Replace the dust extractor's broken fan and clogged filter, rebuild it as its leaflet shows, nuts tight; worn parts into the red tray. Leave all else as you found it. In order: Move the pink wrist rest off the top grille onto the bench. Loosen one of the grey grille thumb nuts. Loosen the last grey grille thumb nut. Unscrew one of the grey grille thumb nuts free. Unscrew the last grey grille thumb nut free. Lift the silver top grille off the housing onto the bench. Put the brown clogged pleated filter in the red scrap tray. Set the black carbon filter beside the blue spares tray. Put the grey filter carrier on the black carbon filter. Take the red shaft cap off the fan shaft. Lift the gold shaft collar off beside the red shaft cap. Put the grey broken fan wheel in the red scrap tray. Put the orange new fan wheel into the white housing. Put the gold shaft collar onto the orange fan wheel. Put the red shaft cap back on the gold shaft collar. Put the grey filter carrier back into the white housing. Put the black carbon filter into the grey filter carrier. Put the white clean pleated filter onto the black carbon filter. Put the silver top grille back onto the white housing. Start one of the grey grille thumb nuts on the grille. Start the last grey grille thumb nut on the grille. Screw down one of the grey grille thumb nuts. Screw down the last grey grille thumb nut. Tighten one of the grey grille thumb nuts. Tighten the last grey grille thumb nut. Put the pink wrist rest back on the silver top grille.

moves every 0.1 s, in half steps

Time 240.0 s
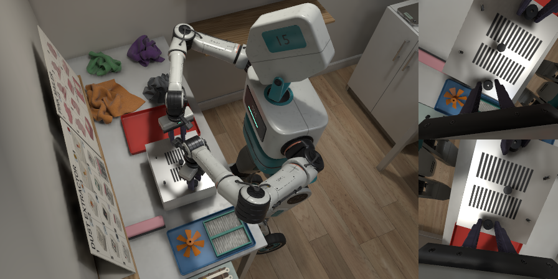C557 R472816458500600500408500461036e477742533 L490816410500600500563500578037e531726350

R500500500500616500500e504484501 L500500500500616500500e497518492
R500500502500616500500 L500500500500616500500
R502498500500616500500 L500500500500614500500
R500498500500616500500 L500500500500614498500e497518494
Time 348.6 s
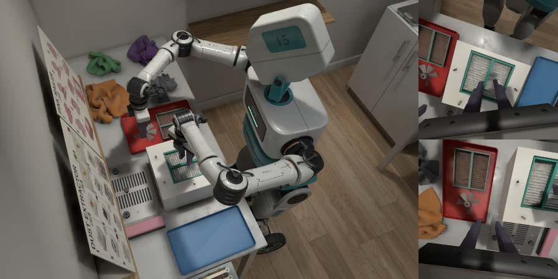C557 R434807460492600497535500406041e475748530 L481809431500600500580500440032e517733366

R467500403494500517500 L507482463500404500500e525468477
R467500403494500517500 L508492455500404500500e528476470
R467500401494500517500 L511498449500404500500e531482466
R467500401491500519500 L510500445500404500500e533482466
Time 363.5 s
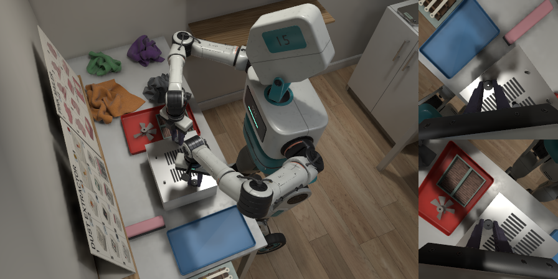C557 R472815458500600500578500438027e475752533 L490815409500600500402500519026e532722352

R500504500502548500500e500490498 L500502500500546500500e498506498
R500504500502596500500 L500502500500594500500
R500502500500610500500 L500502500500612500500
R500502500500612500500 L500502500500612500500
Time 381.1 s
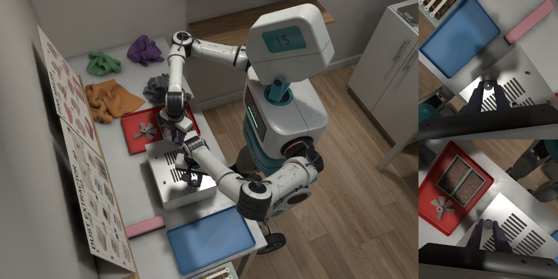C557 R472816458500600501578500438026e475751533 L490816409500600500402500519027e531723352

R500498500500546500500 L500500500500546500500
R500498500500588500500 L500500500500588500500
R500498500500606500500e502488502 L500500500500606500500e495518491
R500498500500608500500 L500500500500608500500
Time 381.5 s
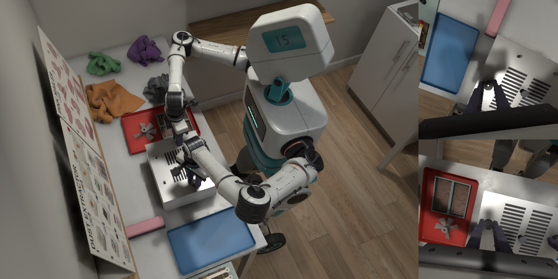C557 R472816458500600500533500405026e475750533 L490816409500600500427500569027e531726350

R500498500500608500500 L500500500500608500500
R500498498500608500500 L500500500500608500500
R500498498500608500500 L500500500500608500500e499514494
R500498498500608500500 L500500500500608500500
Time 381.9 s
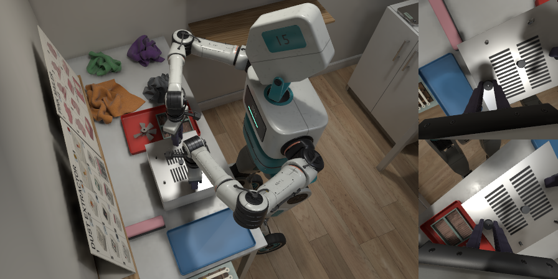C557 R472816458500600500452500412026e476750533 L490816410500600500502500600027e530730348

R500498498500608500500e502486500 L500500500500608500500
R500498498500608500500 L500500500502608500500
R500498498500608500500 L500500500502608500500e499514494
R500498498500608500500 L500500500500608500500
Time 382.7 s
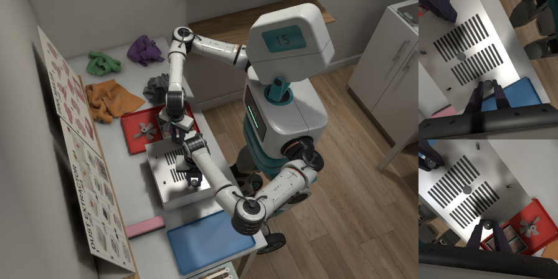C557 R472816458500600500418500557026e476746533 L490816410500600500599500488027e529738346

R498498498500610502500 L500500498500608500500
R498498498500610502500e502484498 L500500498500608498500e498510498
R498498498500608500500 L500500498500608498500
R498498498500600500500 L500502500500602500500
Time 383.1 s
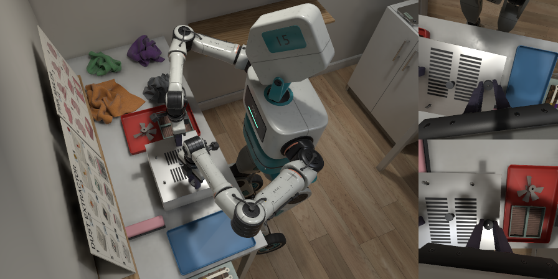C557 R472816458500600500487500599026e476744533 L490816410500600500558500418027e529740345

R498498498500562500500 L500502500500562500500
R498498500500522500500 L500500500500522500500
hold
hold
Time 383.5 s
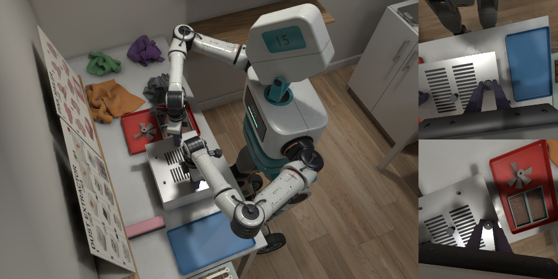C557 R472816458500600500515500599026e476743533 L490816410500600500533500406027e529742345

R498498500502520500500 L500500500500518500500
R498498500502538500500 L500500500500538500500e500498500
R498498500500544500500 L500502500500544500500
R498498500500544502500 L500502500500542500500
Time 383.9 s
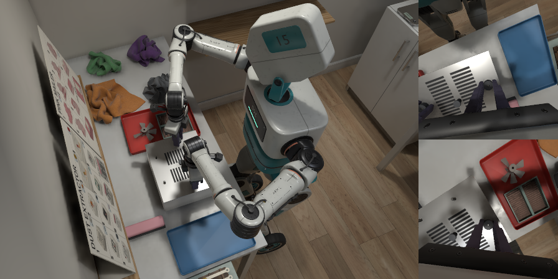C557 R472816458500600500536500593027e476743533 L490816410500600500511500401025e529742345

R498498500500546500500 L500502500500542500500
R500500498500546500500 L500502500500544500500
R500500498500544500500 L500502500500544500500
R500500498500542500500 L500502500500546500500
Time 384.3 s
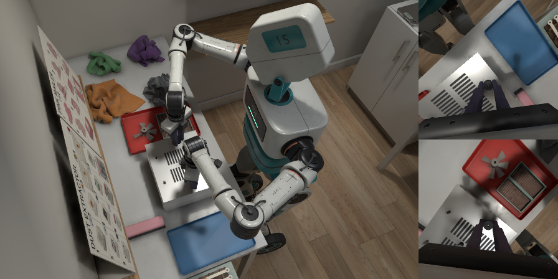C557 R472816458500600500565500576026e477742533 L490816410500600500479500402025e528743345

R498500500500542500500 L500502500500546500500
R498500500500542500500e502488498 L500502500500544500500e500498500
R500500498500534500500 L500502500500534500500
R500500498500522500500 L500502500500524500500
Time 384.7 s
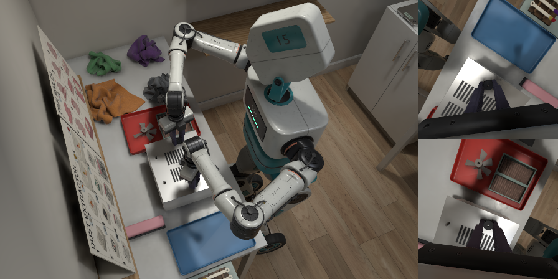C557 R472816458500600500584500555025e477740532 L490816410500600500452500412025e528743345

R500500498500518500500 L500502500500520500500
R500500500500496500500 L500500500500496500500
R500500500500490500500
hold
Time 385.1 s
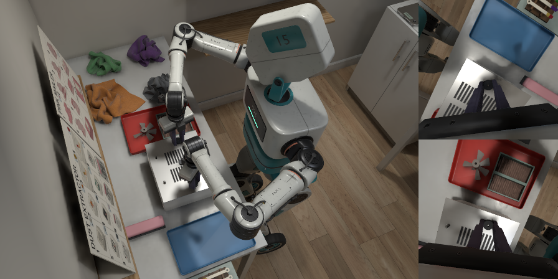C557 R472816458500600500585500552025e477741533 L490816410500600500450500414025e528743345

hold
hold
R500500500500514500500
R500500500500532500500
R500500500500542500500
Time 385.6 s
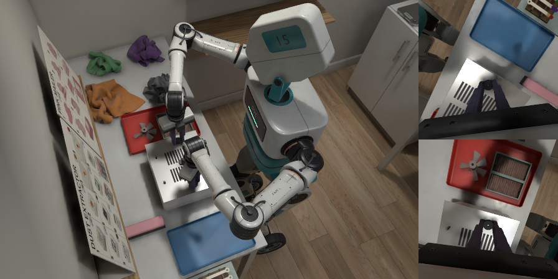C557 R472816458500600500590500544025e477740533 L490816410500600500450500413025e528743345

R500500500500492500500 L500500500500500500500
hold
hold
hold
hold
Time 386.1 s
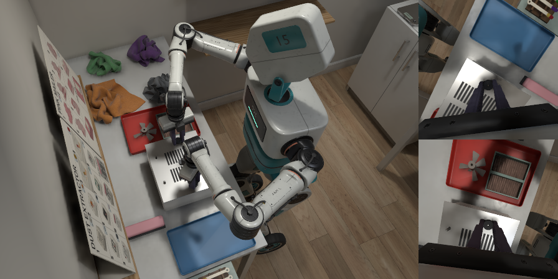C557 R472816458500600500589500546025e477741533 L490816410500600500450500413025e528743345

R500500500500496500518 L500500500500500500518
hold
hold
hold
hold
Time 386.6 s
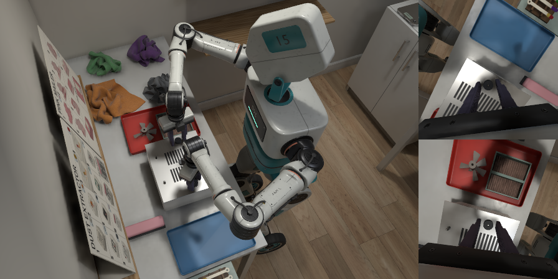C557 R472816458500600500589500547043e477741533 L490816410500600500450500413043e528743345

hold
R500496500 L500496500
R500478500 L500478500
R499460504 L494462497500496500503
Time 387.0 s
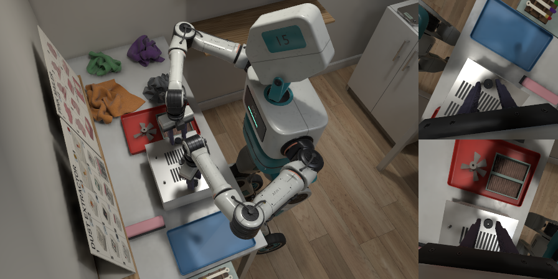C557 R472813458500600500588500547043e477740533 L490813410500600500451500413043e529743345

R497458524 L478464483500482500500
R493468548 L458476468500468500505
R490484571 L440488453500460500500
R488494587 L429498444500456500503
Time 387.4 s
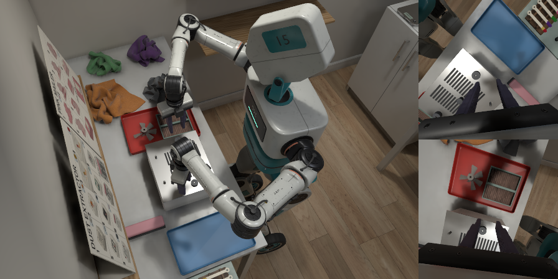C557 R470807471500600500588500547043e481738543 L479808401500600500474501403051e529741345

R487500593 L425502441500454500500
R487502593 L425500441498454500500e488498513
R488500587 L425500441498456502500e483496518
R491500580 L423502441498456502505
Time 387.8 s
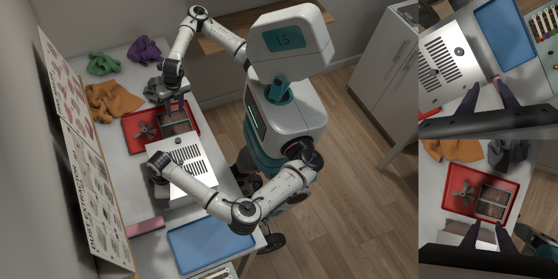C557 R468807491500600500588501547043e490741561 L462808388501600500509500400057e527741347

R494500560 L425506441500454502500
R495500540 L433518446500456502500
R497500520 L453550463498472502500
L474578482498488502500
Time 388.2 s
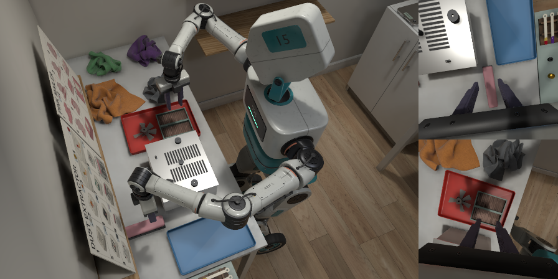C557 R467807498500600500588500547043e495744568 L450816378501600500535500406056e521746353

L489588492
L496582497
L500562500
L500540500
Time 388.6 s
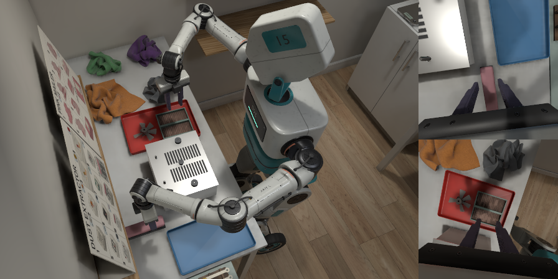C557 R467807498500600500588500547043e495744568 L449832378500600500536500407056e520754353

L500518500
hold
L500500502
hold
L500504500
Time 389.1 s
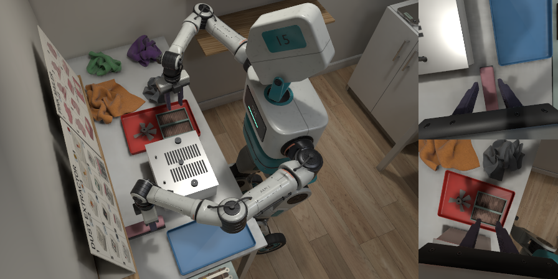C557 R467807498500600500588500547043e495744568 L449833378500600500536500407056e520755353

L502516500
L502526500
L502530500
L500528502
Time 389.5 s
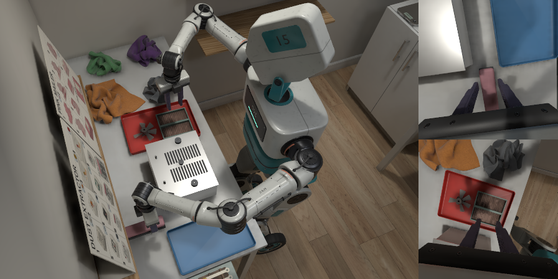C557 R467807498500600500588500547043e495744568 L450839378500600500536500407056e519757354

L500526502
L500520500
L500510500
L500504500
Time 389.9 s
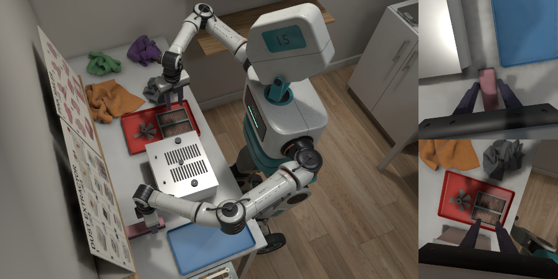C557 R467807498500600500588500547043e495744568 L449842378500600500536500407056e519760354

hold
L500500500500500500460
L500500500500500500460
L500500500500500500460
hold
L500500500500500500460
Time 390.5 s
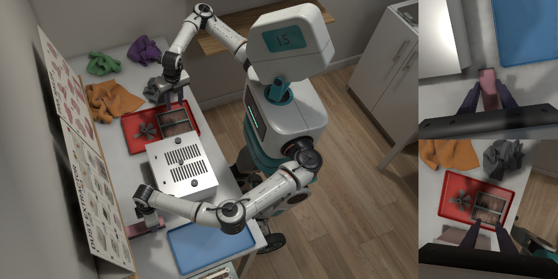C557 R467807498500600500588500547043e495744568 L449842378500600500536500407046e519760354

L500500500500500500490
L500500500500500500490
L500500500500500500490
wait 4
L500476500
L500452500
L500424500
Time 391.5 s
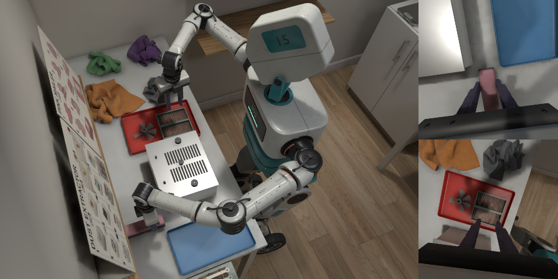C557 R467807498500600500588500547043e495744568 L450837378500600500535500407045e519757354

L500406500e505450497
L498398500e506442501
L500398502e503450505
L499396508
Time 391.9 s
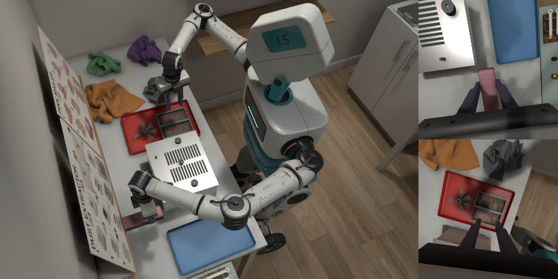C557 R467807498500600500588500547043e495744568 L450816378500600500536500407045e521746353

L500404518500494500500
L501436551500464500500
L503468583500432500500
L503488599500420500500
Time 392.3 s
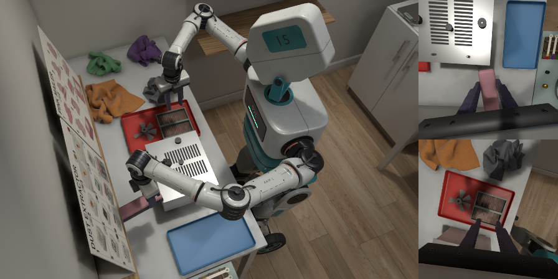C557 R467807498500600500588500547043e495744568 L450801389500600500560500420045e518739359

L502496603500420500500
L502500605500420500500
L500500603500420502500e480482558
L502500603500422502500
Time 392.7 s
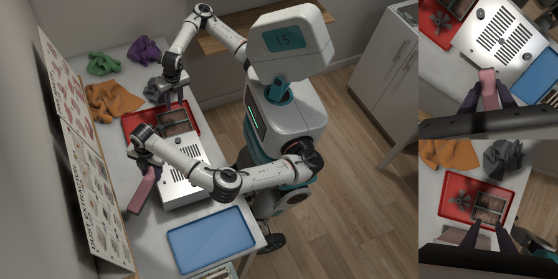C557 R467807498500600500588500547043e495744568 L450801412501600500595499470045e513736371

L502498603500422502500
L501502599500422502500
L502508589502428502500
L502520557502456502500
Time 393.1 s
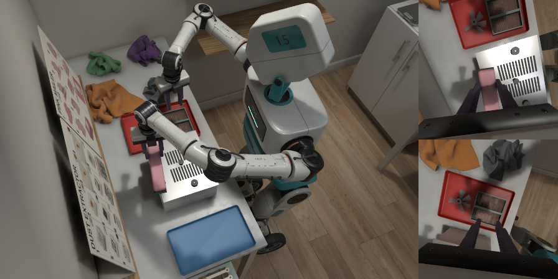C557 R467807498500600500588500547043e495744567 L451802434500600500596500528045e509735386

L501528522500484500500
L499520504
hold
R500500500 L500500500
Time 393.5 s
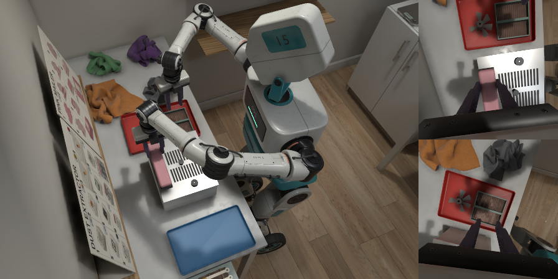C557 R467807498500600500588500547043e495744568 L451806437500600500594500535045e508737388

hold
hold
L500504500
L500508500
L500510500
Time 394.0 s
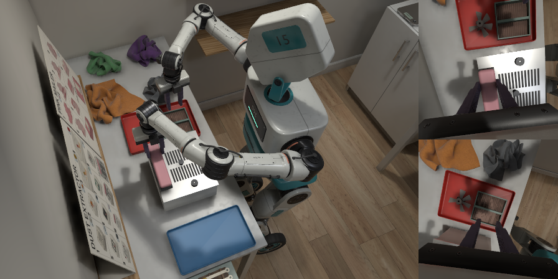C557 R467807498500600500588500547043e495744567 L451807437500600500594500535045e508737388

L500510500
L502510500
L502510500
L500510500
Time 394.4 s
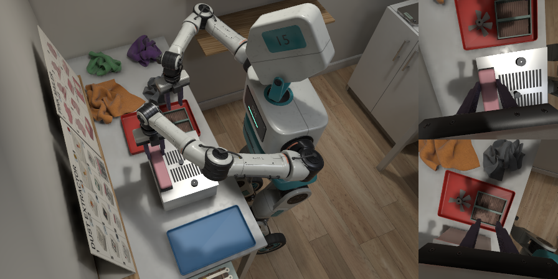C557 R467807498500600500588500547043e495744567 L451810438500600500594500535045e508738388

L500510500
L500510500
L500508500
L500504500
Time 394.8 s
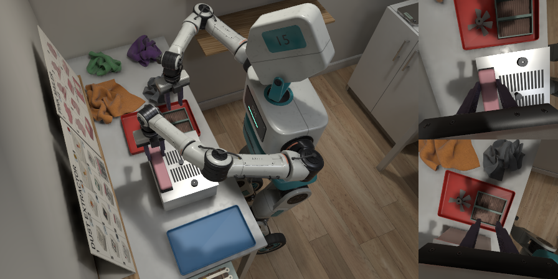C557 R467807498500600500588500547043e495744567 L451812438500600500594500535045e508740388

hold
hold
L500502500500500500512
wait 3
L500502500
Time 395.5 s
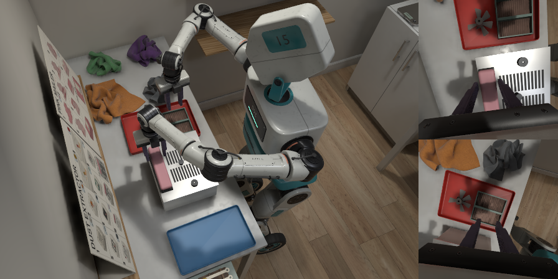C557 R467807498500600500588500547043e495744567 L451812438500600500594500535057e508740388

hold
L500494498
L500474500
L500452498
L507436493
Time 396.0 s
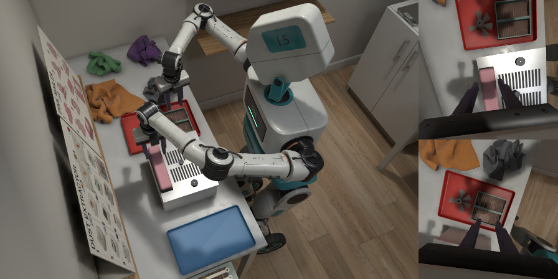C557 R467807498500600500588500547043e495744567 L451806437500600500594500535057e508737388

L519432480500500500503
L541454453
L560480431
L569494421e544478401
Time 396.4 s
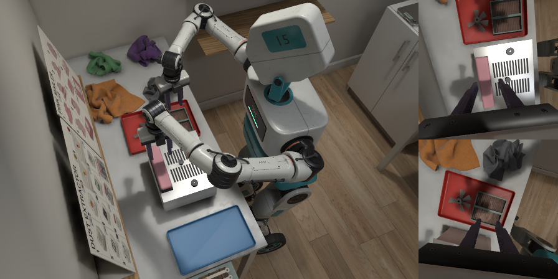C557 R467807498500600500588500547043e495744568 L459796428499600500594501534060e514730375

L572498419e551482406
Re502492500 L573502421
L571502421
L572502419498500498503
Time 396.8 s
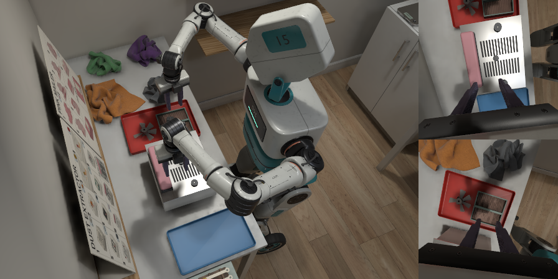C557 R467807498500600500588500547043e495743568 L475796410499600500594501534060e527727354

L572502419
L569502423
L564500428
L550500444
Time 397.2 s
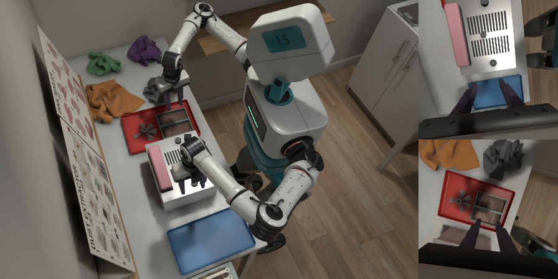C557 R467807498500600500588500547043e495743568 L490796393499600500594501535063e543730338

L533502464
L515502482
L503500494500500498500
L500500500
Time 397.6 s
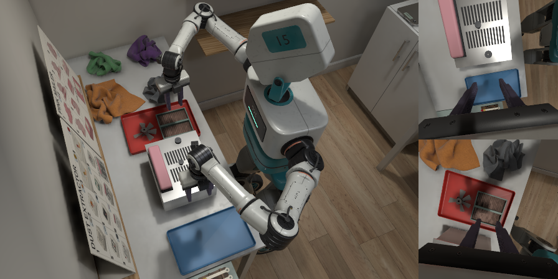C557 R467807498500600500588500547043e495743567 L495796388499600500594501534063e548731334

hold
hold
hold
hold
